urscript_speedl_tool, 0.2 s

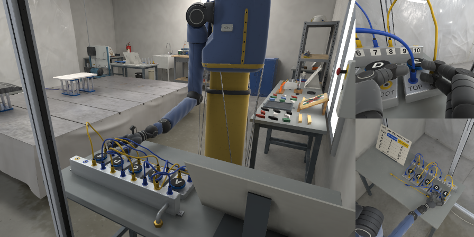R -337 549 1045, -70 10 -70, -70 3 71, 24, tips 0 -24 160, 15 22 160, -15 22 160. Base. Camera 605, 0 34 94, 100 0 0

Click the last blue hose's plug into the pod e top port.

speedl(in_tool([0.000, 0.000, 0.000, 0.00, 0.00, 0.00]), a=5)
rq_move(213)
set_thumb([0.000, 0.011, -0.011])
set_index([0.000, -0.005, -0.003])
set_middle([0.000, 0.000, 0.000])
set_base([0.000, 0.000, 0.00])
